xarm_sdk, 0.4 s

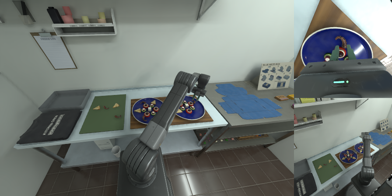R 552 -561 70, 0 0 -100, -74 -68 0, 25. Base. Head -7 42. Camera -85 -14 718, 74 -9 -67, -12 -99 0
arm.set_servo_cartesian([551.7, -561.3, 70.3, -180.0, -0.2, -47.4])
arm.set_gripper_position(193)
base.move(0.0, 0.0, 0.0)
head.move(-6.9, 42.0)

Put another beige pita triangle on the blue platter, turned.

arm.set_servo_cartesian([560.3, -466.7, 95.7, -180.3, 0.1, -49.8])
arm.set_gripper_position(448)
base.move(0.0, 0.1, 0.0)
head.move(-6.8, 42.0)
